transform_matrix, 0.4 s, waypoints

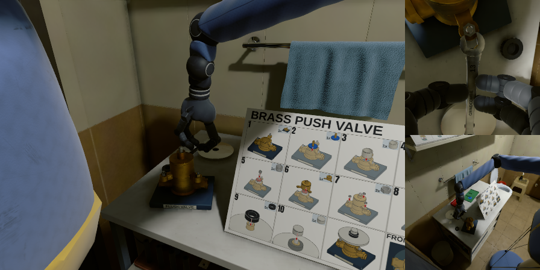R 755 32 885, 5 11 -99, 17 98 12, 6, tips 0 -16 159, 15 13 161, -15 13 161. Camera 69 -281 1276, 84 36 -42, 37 -93 -4
matrix: -0.984 0.171 0.049 0.755 0.175 0.978 0.115 0.032 -0.028 0.122 -0.992 0.885; gripper: 0.006; thumb: 0.000 -0.016 0.159; index: 0.015 0.013 0.161; middle: -0.015 0.013 0.161

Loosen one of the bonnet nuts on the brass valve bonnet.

matrix: -0.978 0.201 0.049 0.756 0.205 0.972 0.116 0.030 -0.024 0.124 -0.992 0.885; gripper: 0.000; thumb: 0.000 -0.012 0.156; index: 0.015 0.009 0.158; middle: -0.015 0.008 0.158
